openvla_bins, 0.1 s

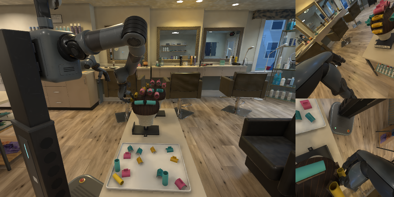R -121 3 1011, 58 39 72, -71 68 20, 13, tips 17 30 123, 25 61 125, 6 58 124, -14 43 56. L -396 -156 1279, 1 95 30, -51 26 -82, 96, tips 17 13 122, 29 -106 123, 6 -107 125, -18 -107 121. Base. Camera 568, -1 -95 -30

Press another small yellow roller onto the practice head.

130 129 128 128 128 128 0 129 130 126 127 126 127 128 127 127 128 128 128 128 128 128 128 128 128 255 128 128 128 128 128 128 128 128 128 128 128 128 128 128 128
